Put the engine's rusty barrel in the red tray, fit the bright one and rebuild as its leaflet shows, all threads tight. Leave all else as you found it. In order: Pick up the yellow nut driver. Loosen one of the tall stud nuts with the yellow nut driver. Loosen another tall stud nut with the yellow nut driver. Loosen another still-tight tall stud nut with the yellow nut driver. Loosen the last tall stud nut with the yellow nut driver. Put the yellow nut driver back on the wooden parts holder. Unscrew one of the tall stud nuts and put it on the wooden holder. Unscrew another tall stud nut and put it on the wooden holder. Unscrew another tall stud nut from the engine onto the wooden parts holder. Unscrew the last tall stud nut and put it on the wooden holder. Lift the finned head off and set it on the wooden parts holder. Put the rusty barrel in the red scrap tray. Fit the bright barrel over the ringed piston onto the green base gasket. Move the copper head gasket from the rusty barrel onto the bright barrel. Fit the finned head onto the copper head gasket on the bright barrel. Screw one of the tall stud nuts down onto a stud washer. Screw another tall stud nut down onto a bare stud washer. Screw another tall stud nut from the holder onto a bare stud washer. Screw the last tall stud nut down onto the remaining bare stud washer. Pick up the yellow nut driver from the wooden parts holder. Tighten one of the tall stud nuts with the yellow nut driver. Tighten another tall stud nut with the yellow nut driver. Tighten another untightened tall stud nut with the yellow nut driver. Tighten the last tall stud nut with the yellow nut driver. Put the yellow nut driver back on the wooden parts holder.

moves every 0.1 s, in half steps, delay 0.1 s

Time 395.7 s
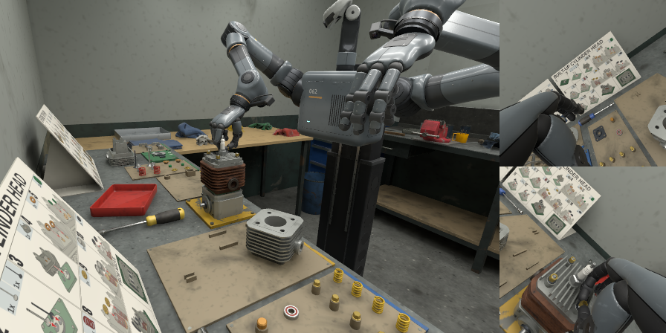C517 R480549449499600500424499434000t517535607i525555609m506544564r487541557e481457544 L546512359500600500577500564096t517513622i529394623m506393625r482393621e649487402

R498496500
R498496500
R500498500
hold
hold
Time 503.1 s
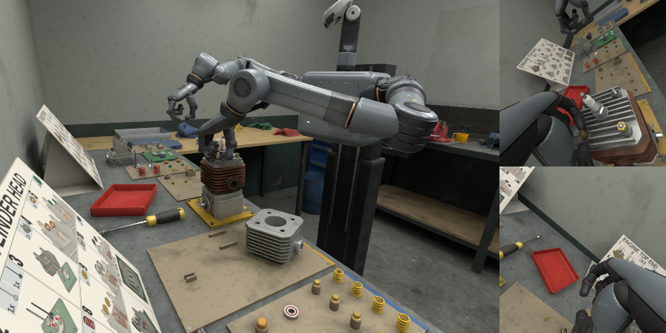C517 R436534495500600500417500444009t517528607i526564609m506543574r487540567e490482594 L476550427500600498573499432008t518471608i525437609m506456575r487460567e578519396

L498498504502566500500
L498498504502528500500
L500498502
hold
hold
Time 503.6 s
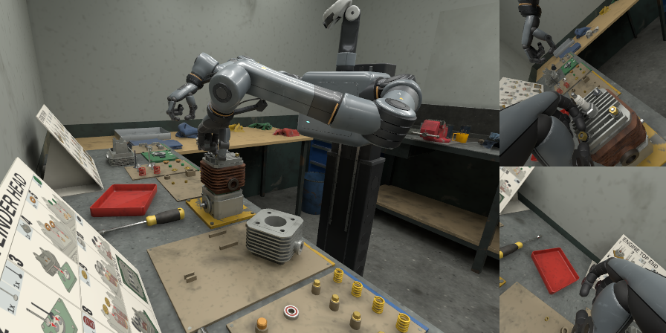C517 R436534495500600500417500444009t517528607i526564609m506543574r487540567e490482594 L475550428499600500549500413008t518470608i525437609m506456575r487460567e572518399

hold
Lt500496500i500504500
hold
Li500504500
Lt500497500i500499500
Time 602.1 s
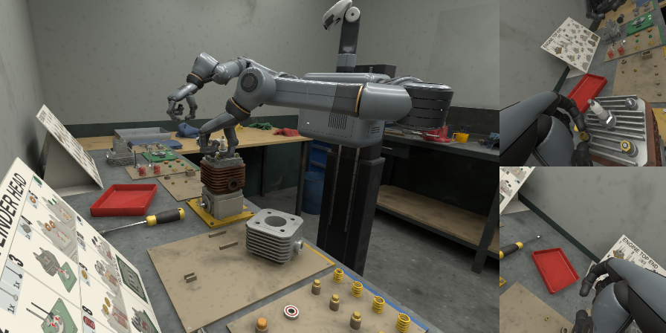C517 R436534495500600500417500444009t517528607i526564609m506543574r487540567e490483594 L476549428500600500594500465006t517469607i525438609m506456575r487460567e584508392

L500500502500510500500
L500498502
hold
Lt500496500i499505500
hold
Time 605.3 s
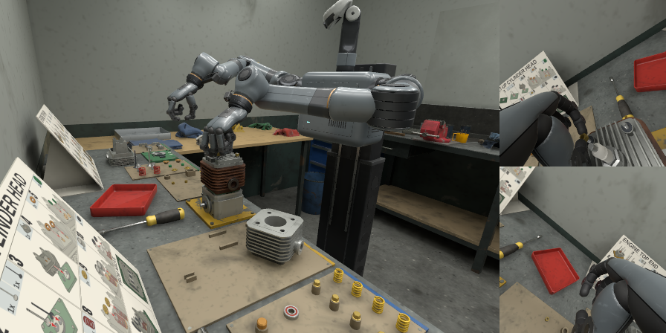C517 R436534495500600500417500444009t517528607i526564609m506543574r487540567e490482594 L477548427500600500567500574000t516465607i525445609m506455564r486458556e572509398

L500496500
L500494500
L500494500
L502492500
L502492500
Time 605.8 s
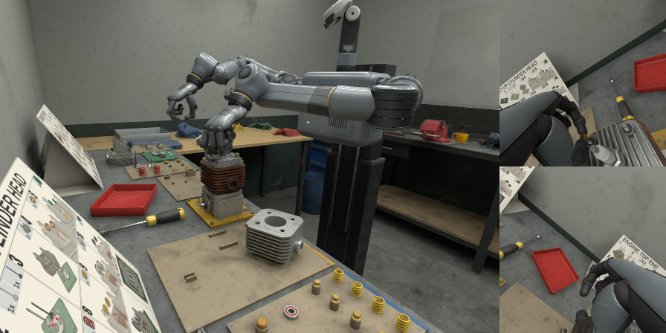C517 R436534495500600500417500444009t517528607i526564609m506543574r487540567e490482594 L477547428500600500567500574000t516465607i525445609m506455564r486458556e572509398

L500492500
hold
hold
hold
L502482496
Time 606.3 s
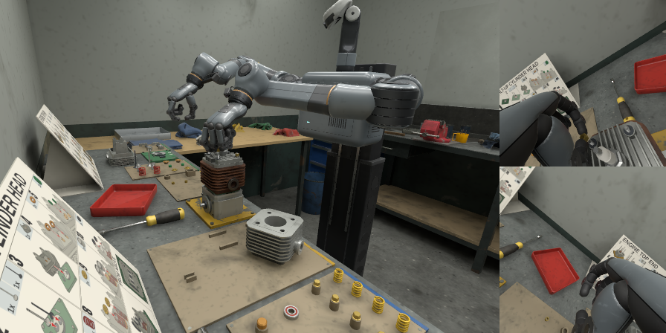C517 R436534495500600500417500444009t517528607i526564609m506543574r487540567e490482594 L477545428500600500567500574000t516465607i525445609m506455564r486458556e572508398

L503466486
L510474453
L517490416500502500500t503494498
L521502392500504500500e560492471
L522504384500504500500
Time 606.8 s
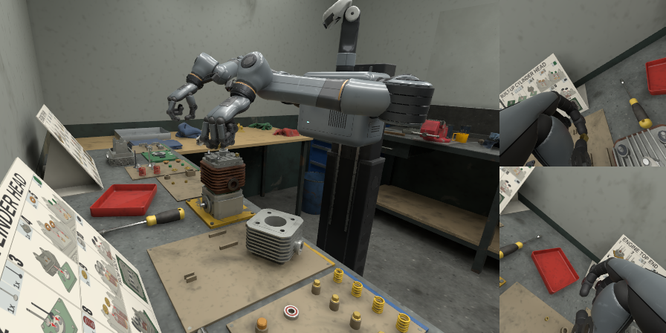C517 R436534495500600500417500444009t517528607i526564609m506543574r487540567e490483594 L480541412501600500569500573000t517465607i525445609m506455564r486458556e581506393

L522502384500504502500
L521502386500504502500
L522506384500504500500
L522504384500504500500e537494491
L522506384500504500500e530494494
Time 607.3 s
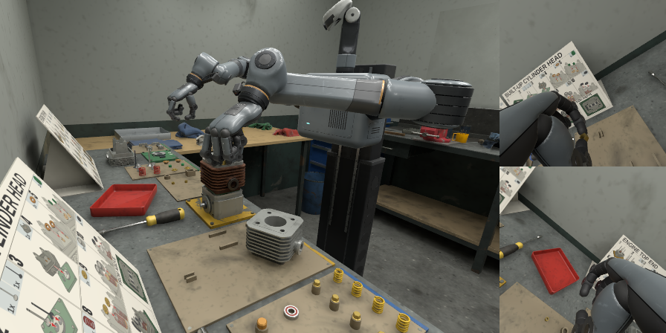C517 R436534495500600500417500444009t517528607i526564609m506543574r487540567e490483594 L485542380500600501571499570000t517465607i525445609m506455564r486458556e594506389

L523514388e524500496
L520540400498502500500e518514499
L517566416498502500500e510524499
L510594447e506532501
L504610474
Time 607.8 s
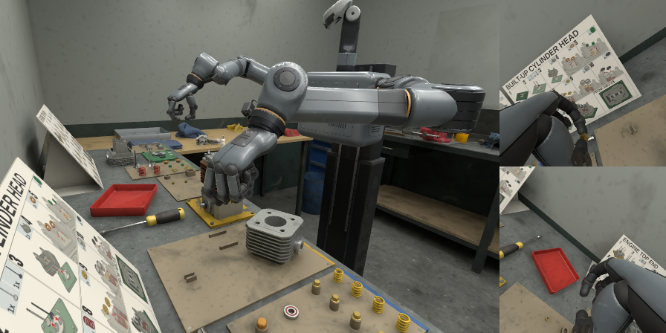C517 R436534495500600500417500444009t517528607i526564609m506543574r487540567e490482594 L490556355501600501573499568000t517465607i525445609m506455564r486458556e598510389

L501616492
L500616502
L500606502
L500592502500502502500
L500566502
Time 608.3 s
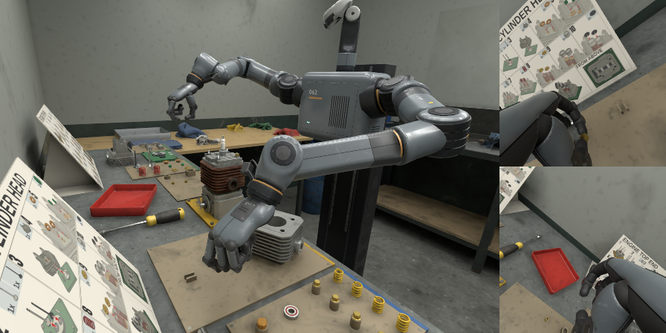C517 R436534495500600500417500444009t517528607i526564609m506543574r487540567e490482594 L490585354501600501573499568000t517465607i525445609m506455564r486458556e596523391

L500544502
L500522500
hold
hold
hold
L500502500
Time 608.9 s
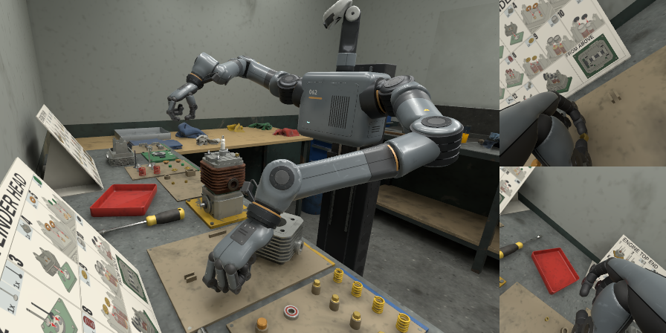C517 R436534495500600500417500444009t517528607i526564609m506543574r487540567e490482594 L490591354500600500574500568000t517465607i525445609m506455564r486458556e595526392

L500506500
L500510502
L500510500
L502510500
L502510500
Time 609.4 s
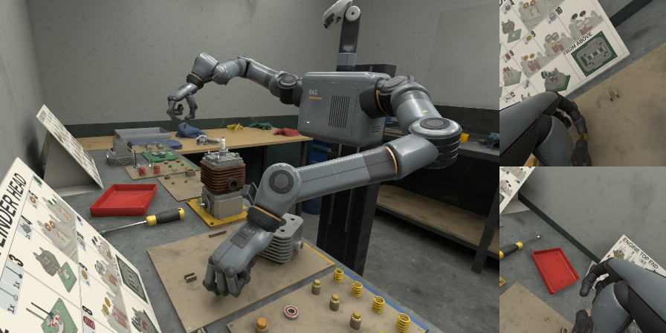C517 R436534495500600500417500444009t517528607i526564609m506543574r487540567e490482594 L490593354500600501574500568000t517465607i525445609m506455564r486458556e595527393

L500510500
L500510500e496498500
L500500500
hold
hold
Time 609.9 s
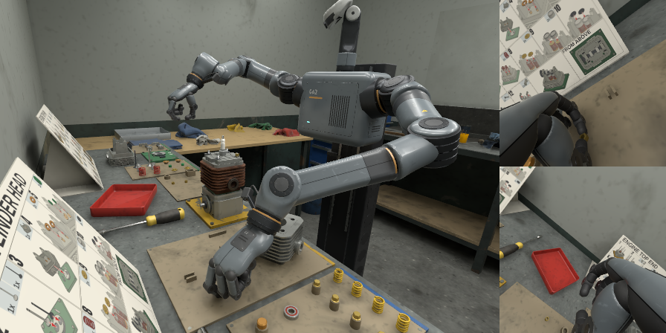C517 R436534495500600500417500444009t517528607i526564609m506543574r487540567e490482594 L490594354500600501574500568000t517465607i525445608m506455564r486458556e595526393

hold
hold
hold
Lt502495498i500505498
Lt501498499i500502499
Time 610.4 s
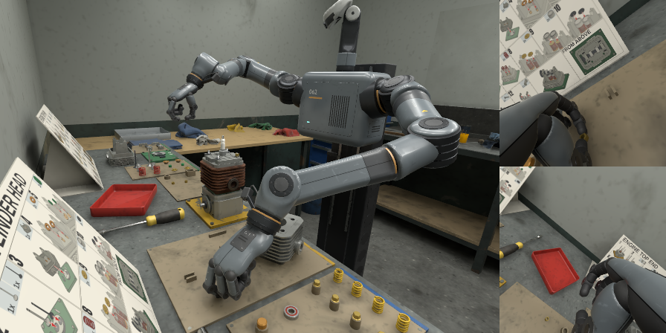C517 R436534495500600500417500444009t517528607i526564609m506543574r487540567e490482594 L490594354500600500574500568000t517465607i525445609m506455564r486458556e595526393

Lt500501500i500499500
Lt500501500
L500500500t500502500i500498500
Lt500502500i500498500
Lt500505500i500495500m500500501r500500501
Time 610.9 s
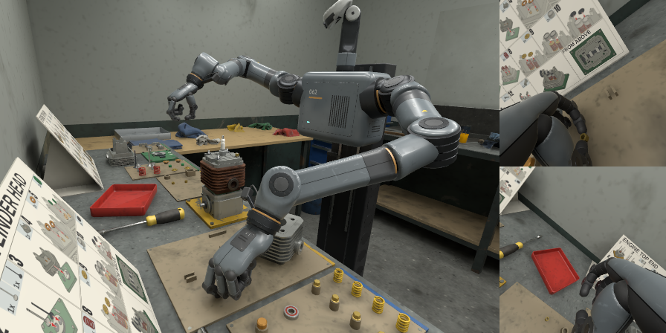C517 R436534495500600500417500444009t517528607i526564609m506543574r487540567e490482594 L490594354500600500574500568002t516467607i525443609m506455564r486458556e595526393

Lt501507501i501492500m500501505r500501505
Lt501505500m500502507
Lt500501500i500497500m500501507r500501505
Lm500500506r500501505
Lt500499500r500501505
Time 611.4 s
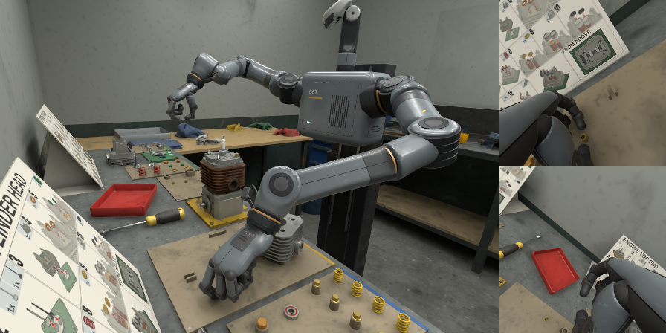C517 R436534495500600500417500444009t517528607i526564609m506543574r487540567e490482594 L490594354500600500574500568010t517472607i526435609m506457572r487459563e595526393

hold
Lm500500501
L500498500r500500501
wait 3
L502482500
L502460504t501498499i500502499m500500499r500500499
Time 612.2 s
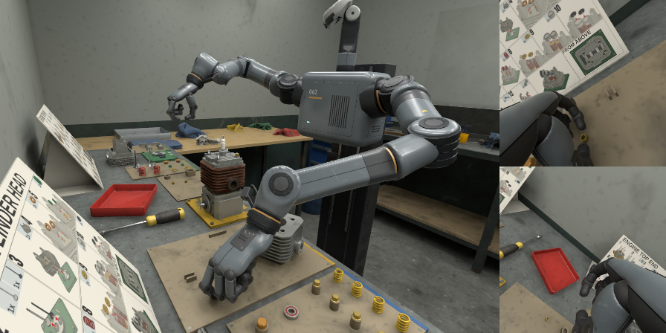C517 R436534495500600500417500444009t517528607i526564609m506543574r487540567e490482594 L490594354500600501574499568009t517472607i526436609m506456575r487460567e595526392

L501434516500502500500t500498500i500502500m500500501r500500501
L503414532500506500500t500499500i500501500m500499500r500500499
L506400544500508500500t500497499i500503499m500500498r500500498
L506394552500508500500t500501500i500501500m500500499r500500499
L507390556500510498500t500498499i500502499
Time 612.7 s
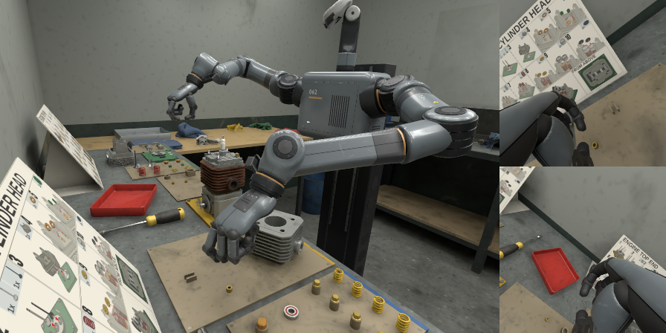C517 R436534495500600500417500444009t517528607i526564609m506543574r487540567e490482594 L491575360500600500576500565006t517470607i525438608m506456574r487460566e600519390

L507392560500510498500t500501501i500500501m500500502r500500501
L508402574500510500500i500499501r500500501
L511416587502510500500m500500501
L515438603502510498500e506470498
L516460615502510498500e500478498
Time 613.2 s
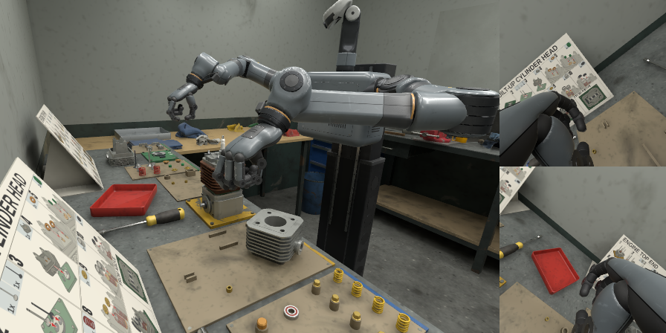C517 R436534495500600500417500444009t517528607i526564609m506543574r487540567e490482594 L494546381499600499582501557006t517470607i525438609m506456575r487460566e606507388

L514476619502510498500e496492500
L514484621502510500500e486496499
L512488621500508500500e478500502
L508492620500508498500e462504503
L493498605502508498500e446506506
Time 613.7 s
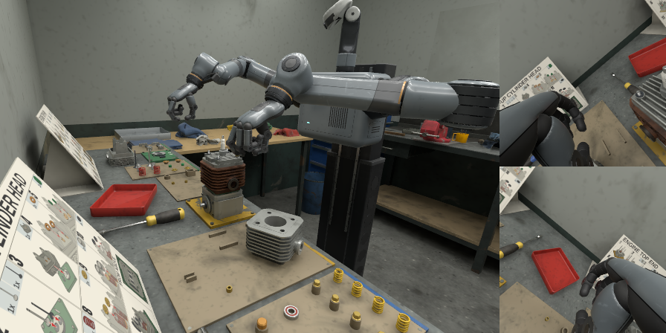C517 R436534495500600500417500444009t517528607i526564609m506543574r487540567e490482594 L498541413499600499586501550006t517470608i525438609m506456575r487460566e601506388

L475508588502508498500e439506509
L462510573502506500500e433510514
L459514560500504500500e433512518
L471520537500502500500
L488524519
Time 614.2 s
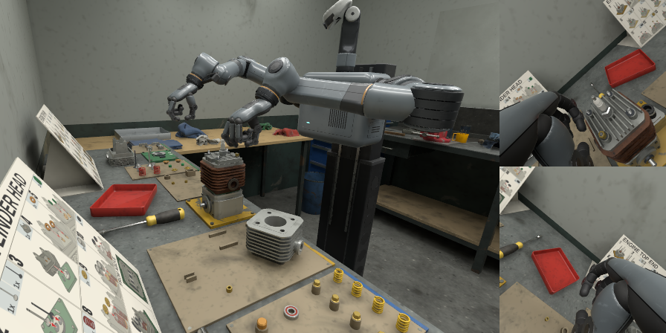C517 R436534495500600500417500444009t517528607i526564609m506543574r487540567e490483594 L490543434500600499589500546006t517470608i525438609m506456575r487460566e585509392

L498516504
L500506500
hold
hold
hold
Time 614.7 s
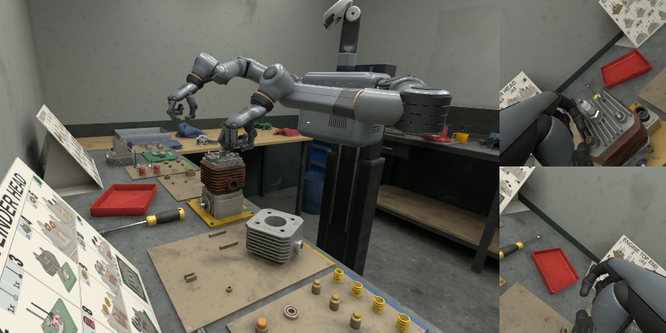C517 R436534495500600500417500444009t517528607i526564609m506543574r487540567e490483594 L489546436500600500589500546006t517470608i525438609m506456575r487460566e585510392

hold
L502506498
L500512498
L500514498
L500514500
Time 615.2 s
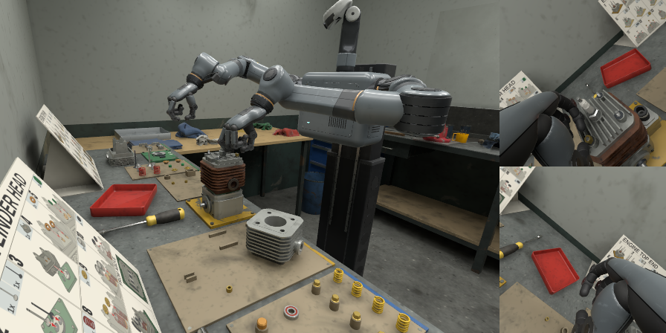C517 R436534495500600500417500444009t517528607i526564609m506543574r487540567e490483594 L489548435500600500589500546006t517470608i525438609m506456575r487460566e585511392

hold
hold
hold
Lt500495500i500505500
L500500500502500502500
Lt500495500i500505500
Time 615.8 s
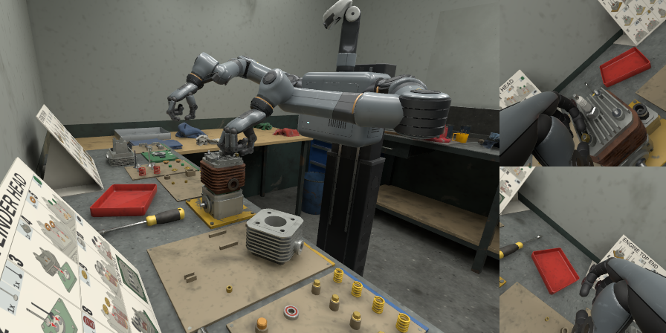C517 R436534495500600500417500444009t517528607i526564609m506543574r487540567e490483594 L489549435500600500589500546005t518469608i525439609m506456575r487460566e585512392

L500500500500500500500i500505500
Lt500502500i500501500
Lt500499498i500502498m500500499
L500500500500498500500t501496497i500505496m500500497r500500497
L500500500t501493497i499506496
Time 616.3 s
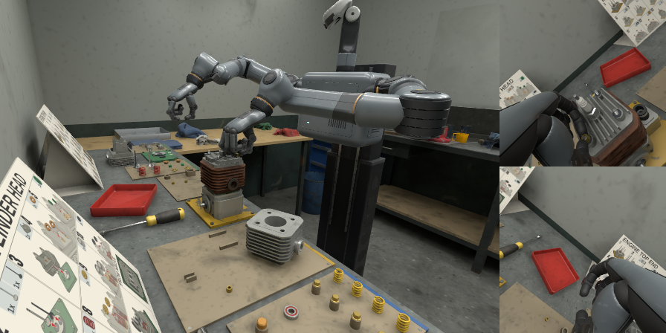C517 R436534495500600500417500444009t517528607i526564609m506543574r487540567e490483594 L489549435500600500589500546000t517466607i525444608m506456574r487460566e585512392

L500500500500498500500m500500497r500500497
L500500500500488500500i500505498m500500497r500500497
L502500502500448500500t501496499i500503499m500500497r500500497
L504500502500406500500m500500497r500500497e424496532
L502500506500386498500i500504499m500500497r500500497e405456544
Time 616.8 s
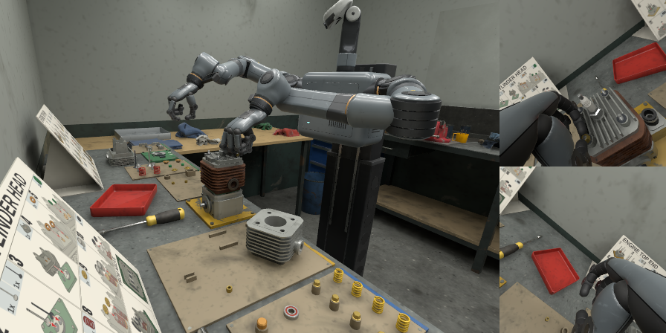C517 R436534495500600500417500444009t517528607i526564609m506543574r487540567e490483594 L490549435499600501565500576000t516465607i525445608m506456569r487460561e577512395

Re500498498 L501502508500382498500t502495498i500504498m500500497e406414552
L499500508498382498500i500504498m500500497r500499498e415392561
L497500508498386498500t504494497i500505497m500500497e426398570
L497498506498412500500t504493497i500506497r500499499e449428558
L494498504500442500500t504492496i499507496m500499498r500499499e469450543
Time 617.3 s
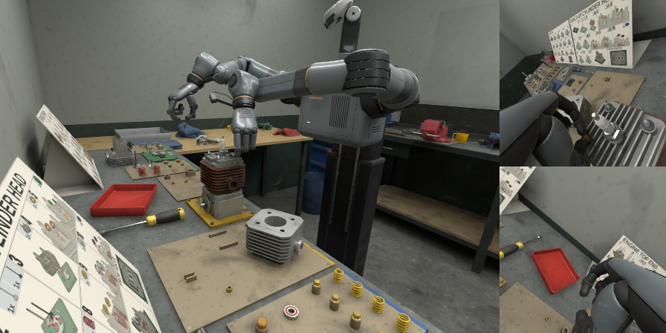C517 R436534495500600500417500444009t517528607i526564609m506543574r487540567e490482594 L491549437500600499471500596000t515465607i525445608m506456564r487459558e557490410

L494498502500456500500r500499499e477462536
L494500502500458500500t504491496i499509496r500499499e481468534
L494500504502458498500t505491496e480454544
L492500503502466500500e485428557
L494500500500482502500e492444543
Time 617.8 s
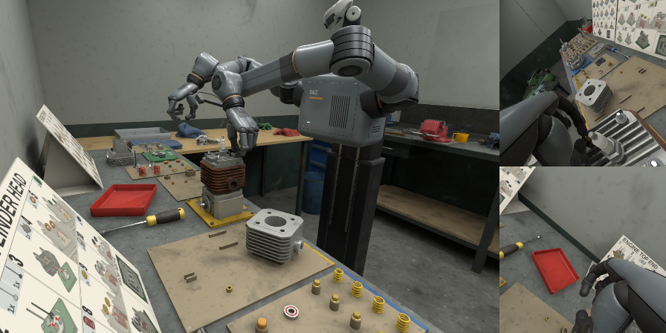C517 R437534495500600500417500444009t517528607i526564609m506543574r487540567e490482594 L491549437500600500437501578000t515464607i525445609m506455563r486457557e552476421

L494500500500494502500
hold
hold
L496500496500504500500t503495498i499506497e500494504
L496500496500516500500t501499500i500501500e507478507
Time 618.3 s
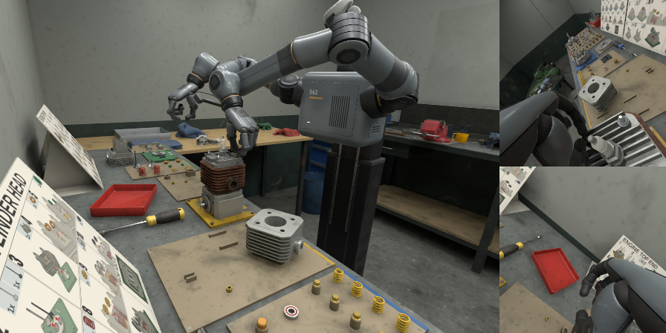C517 R437534495500600500417500444009t517528607i526564609m506543574r487540567e490482594 L491549437500600499436501577000t515463607i525445609m506455563r486457556e552473424

L496500494502554500500t500501500i500499500e523446512
L497502492502596500500t500502500i500498500e544438494
L497502492500616500500t501502500i500498500e559464457
L500500494500618500500t501502500i500497500
L500500494502618502500t501506500i500494500m500501503r500501503
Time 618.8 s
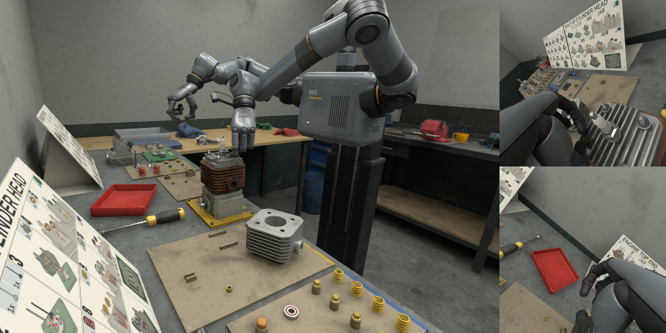C517 R436534496500600500417500444009t517528607i526564609m506543574r487540567e490482594 L490549436500600499513501599001t515466607i525442609m506455563r486457556e564463417

L498500496502618502500t502506500m500501507r500502506e585498435
L496500498500618502500t503505500m500502507r500502507
L496500500500612502500t502500500m500500507r500501506e582514445
L498500500500570502500m500500505r500500504
hold
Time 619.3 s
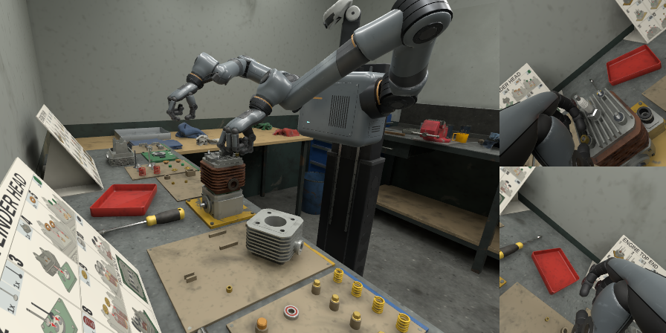C517 R436534495500600500417500444009t517528607i526564609m506543574r487540567e490482594 L489549435500600499589501546008t517471607i525437609m506457573r487460565e583464403

L500500500502504500500
Lm500500501r500500501
hold
Lt500498500i500503499
Lt500496500i500506499
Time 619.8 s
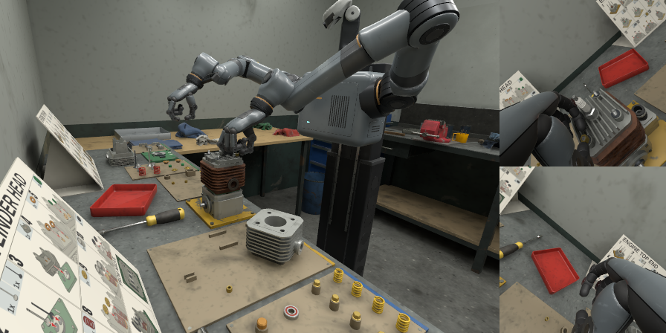C517 R436534495500600500417500444009t517528607i526564609m506543574r487540567e490482594 L489549436500600500590500545007t518470607i525437609m506457575r487459566e584464403

L500500498
Lt500497500i500505500
Lt500498500i500504500
Lt500502500i500504500
L502500500500498500500t500500499i500501499
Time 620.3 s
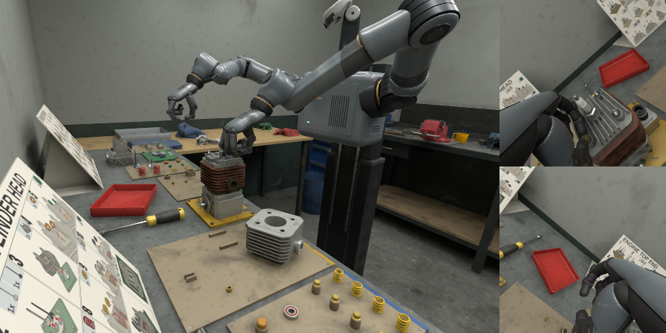C517 R436534495500600500417500444009t517528607i526564609m506543574r487540567e490482594 L489549435500600500589500545000t517467608i525445609m506457575r487459567e584465403

Lt501496498i500504497m500500498r500500498
L502500500500498500500t501494498i500505497m500500497r500500497
L502500500500498500500t500498499i500503498m500500497
L502500500500488500500t500497499i500504498m500500497r500500497
L504500502500448500500t500496499m500500497r500500497
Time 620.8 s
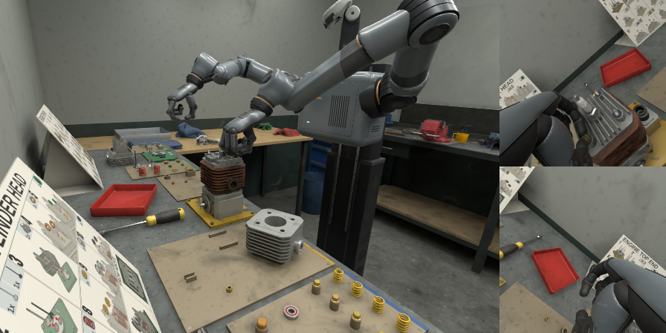C517 R436534495500600500417500444009t517528607i526564609m506543574r487540567e490482594 L489549435500600500587500549000t517466607i525445609m506456571r487459563e583464403

L504500502500406500500i500505498m500500497e432486546
L504502504500386500500t501496498i500506497m500500497r500500497
L502502506500380498500t502494498m500500497e411498568
L502502506500380498500t503493497i500506497m500500497r500499497
L500502506498380498500t503492497i499507497m500500497
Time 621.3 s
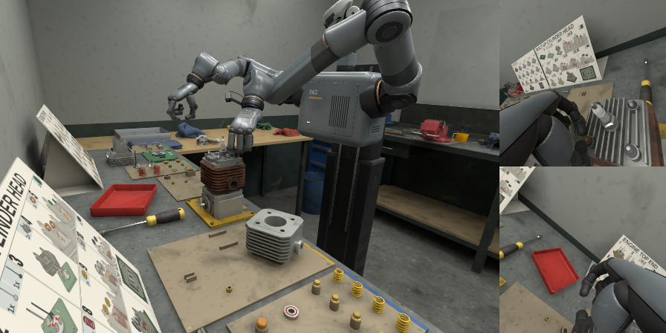C517 R436534495500600500417500444009t517528607i526564609m506543574r487540567e490482594 L490549435499600501516499599000t515466607i525446608m506456567r487459559e568463414

L499502506500382498500t504491496i500507496r500499498e431528558
L497502506500390498500t504490496i500508496m500499498r500499498e444508571
L494502504500430498500r500499499e465496557
hold
L496502498500496500500
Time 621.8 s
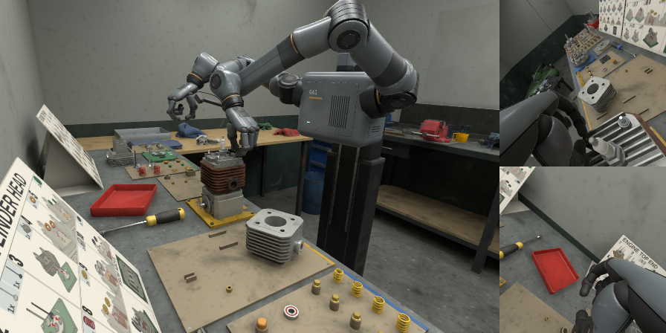C517 R436534496500600500417500444009t517528607i526564609m506543574r487540567e490482594 L491549437500600500435500576000t514464607i524447608m506455564r486458557e553466430

hold
L498502498
hold
hold
hold
L494502500500504500500
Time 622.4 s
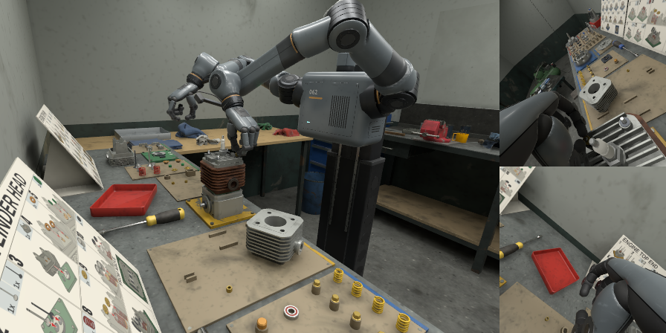C517 R436534495500600500417500444009t517528607i526564609m506543574r487540567e490482594 L491549437500600499435500576000t514464607i524447608m506455564r486457557e553465430

L492502501500516500500t504495497i500505497m500500502r500500501e501486514
L494502497500554502500t503500499i500498499m500500506r500501505e521462508
L494502495500596502500t503505501i501492501m500501508r500502507
L494502495500616500500t503507501i501490501m500500506r500501506
L496502494500618500500t503506501i501491501m500500506r500501505
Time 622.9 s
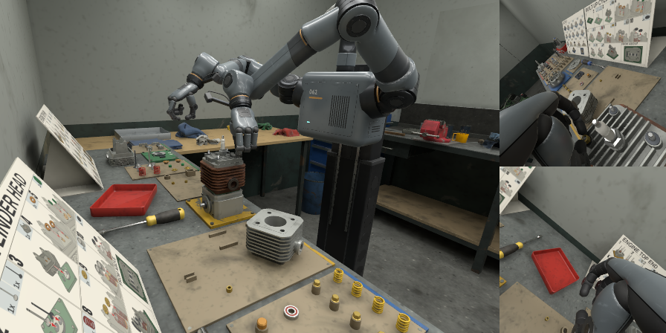C517 R436534496500600500417500444009t517528607i526564609m506543574r487540567e490482594 L490549436500600499491501600003t517468607i525440609m506456571r487459563e560458427

L498500494502618500500i500497500r500501504
L498498496502620500500t500501500
L500498498500620502500r500500501e587506431
R500500500 L498500498500610502500
L498500500500570502500t500499500
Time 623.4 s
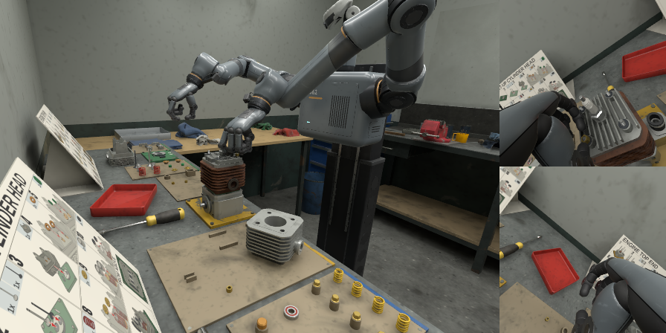C517 R436534495500600500417500444009t517528607i526564609m506543574r487540567e490482594 L489549435500600499584500555008t517471608i525437609m506456575r487460567e581457410

L500500498502526502500
L498500500
hold
Lt500498500i500503500
Lt500496500i500505500
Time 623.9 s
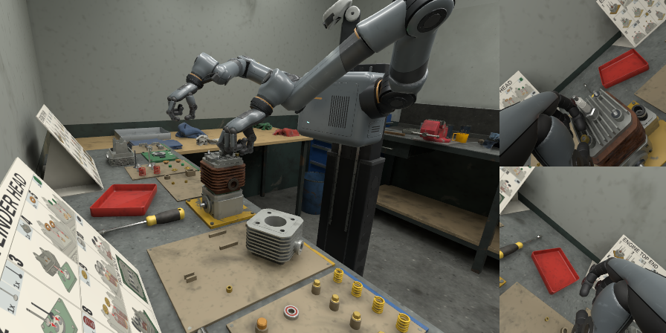C517 R436534495500600500417500444009t517528607i526564609m506543574r487540567e490482594 L489549435500600500590500545006t517469608i525438609m506456575r487460567e583459407

hold
Lt500497500i500505500
Lt500497500i500505500
L500500500t500502500i500505500
L500502500500498500500t500500499i500501499
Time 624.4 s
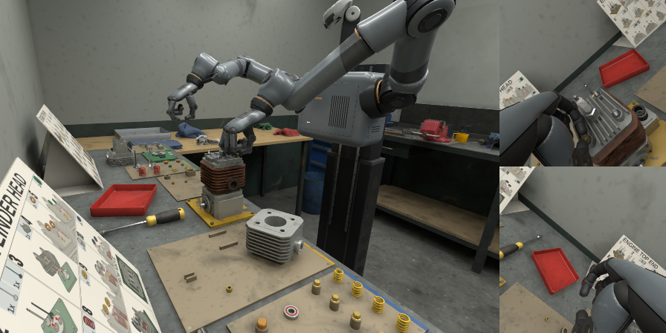C517 R436534495500600500417500444009t517528607i526564609m506543574r487540567e490482594 L489549435500600500589500545000t517466608i525445609m506456575r487460567e583459407

Lt501496497i500504497m500500498r500500498
L502500500500498500500t501493497i500504497m500500497r500500497
L502500500500498500500t501495498i500503498m500500497r500500497
L502500500500488500500i500505498m500500497r500500497
L502500500500448500500t501495498m500500497r500500497e464486529
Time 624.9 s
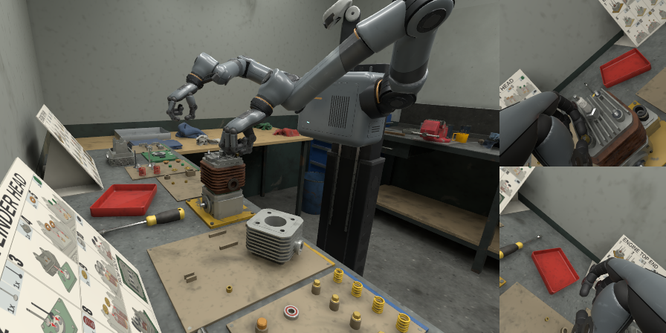C517 R436534495500600500417500444009t517528607i526564609m506543574r487540567e490482594 L489549435500600501587500549000t517466607i525444609m506456571r487460563e583459408

L504500502500406498500m500500497r500500497
L504500504500386498500t501494498i500506497m500500497r500500497e419488567
L502502506500382498500t501492497m500500497r500500497
L502502506498380498500i500507496m500500497
L502502504498382498500t503491496i500508495m500500497r500499498e427526560
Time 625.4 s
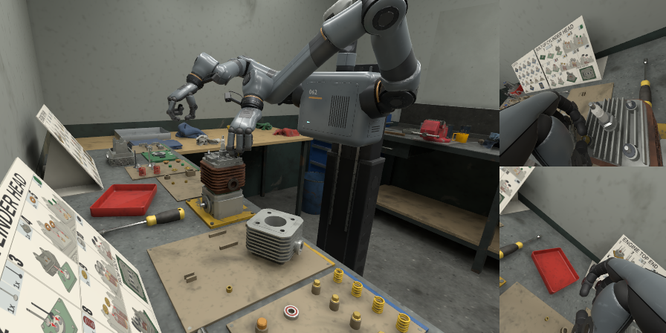C517 R436534495500600500417500444009t517528607i526564609m506543574r487540567e490482594 L490549436499600500504500600000t516466607i525445609m506456567r487460559e563458423

L500502504500382498500m500500497
L500502504500390498500t503490496m500499498r500499499e446534547
L498502504500432500500r500499499
L498502502500476500500
hold
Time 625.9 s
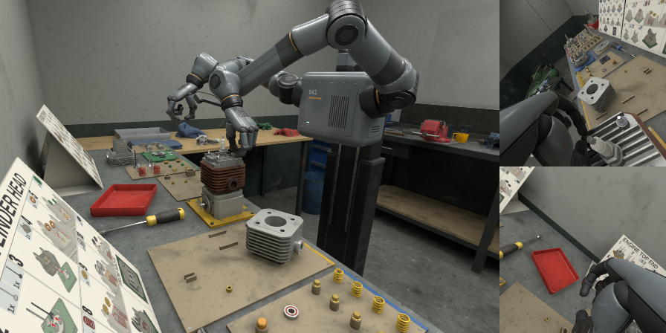C517 R436534495500600500417500444009t517528607i526564609m506543574r487540567e490482594 L490549437500600499435500576000t515466607i525445609m506455564r487458557e552464433

hold
L500500500500504500500t503493497i499507496r500499500
L500500500500514500500t501498499i500502499r500499500
L500500498500554500500t500501500i500499500r500501500e523474490
L498500496500596500500t500502500r500501500
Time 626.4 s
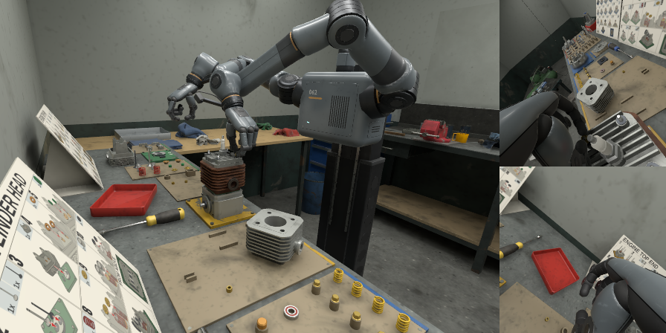C517 R436534495500600500417500444009t517528607i526564609m506543574r487540567e490482594 L490549437500600499443500582000t516466607i525444609m506455564r486457557e553463432

L500500494500614502500t500503500i500498500
L500500494500618502500t500503500i500497500e570466448
L500500494500620500500t500504500i501494500m500500502r500500502
L498500496500618500500t501502500m500501505r500501505e581490435
L496500496502618502500m500502507r500501505
